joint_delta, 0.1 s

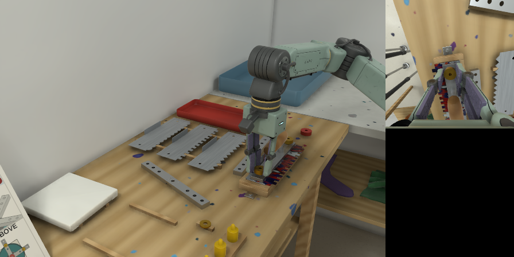R joints 32 100 -73 125 -72 98 1, 546 197 880, 0 0 -100, 100 7 0, 25. Torso joints 578. Base. Camera 67 890 1366, 65 -63 -43, -70 -71 0

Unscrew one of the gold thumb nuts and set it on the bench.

R500503499497503499222475 T499 B500500500
